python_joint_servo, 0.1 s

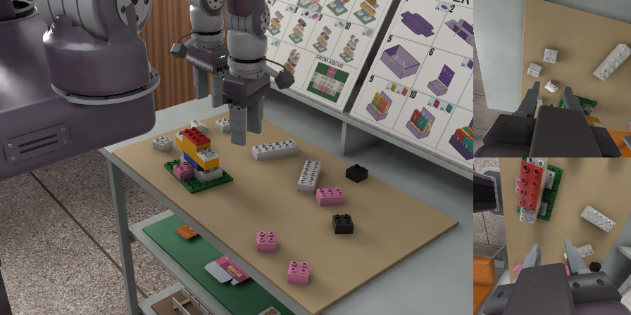R joints -23 42 33 90 1 16 -88, 403 -41 126, -1 0 -100, 94 34 -1, 49. L joints -4 34 61 57 0 28 5, 464 164 113, 0 0 -100, 2 -100 0, 49. Torso joints 832. Base. Camera -222 -811 639, 53 68 -50, 79 -62 -1
right.servo_j([-0.406, 0.726, 0.577, 1.571, 0.022, 0.271, -1.533])
right.gripper.move(0.049)
left.servo_j([-0.064, 0.591, 1.062, 0.994, -0.007, 0.495, 0.090])
left.gripper.move(0.049)
torso.move(0.832)
base.move(0.000, 0.000, 0.000)

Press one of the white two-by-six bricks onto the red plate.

right.servo_j([-0.277, 0.783, 0.569, 1.519, -0.008, 0.271, -1.834])
left.servo_j([-0.164, 0.703, 0.993, 0.907, 0.003, 0.533, 0.077])
